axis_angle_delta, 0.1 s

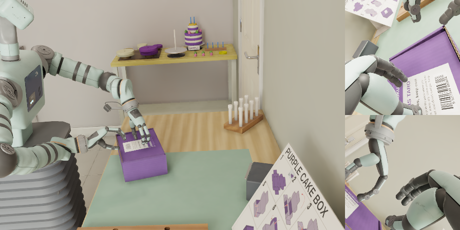R 430 -196 940, 78 20 -60, 56 22 80, 29, tips 13 19 104, 18 60 105, 3 60 106. L 492 -108 901, 1 0 -100, -62 78 -1, 43, tips 12 -12 105, 18 -67 106, 3 -68 105. Base. Camera 630 -1367 1533, -1 92 -40, 100 -3 -8

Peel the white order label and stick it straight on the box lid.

right position: 0.8 -2.4 0.9; rotation: 0.09 0.22 0.97 8.7; gripper: 3.0; thumb: 0.0 -0.1 0.0; index: 0.0 0.0 0.0; middle: 0.0 0.0 0.0
left position: -0.7 -0.1 -1.3; rotation: 0.01 0.06 1.00 1.5; gripper: 4.2; thumb: 0.0 0.0 0.0; index: 0.0 0.0 0.0; middle: 0.0 0.1 0.0
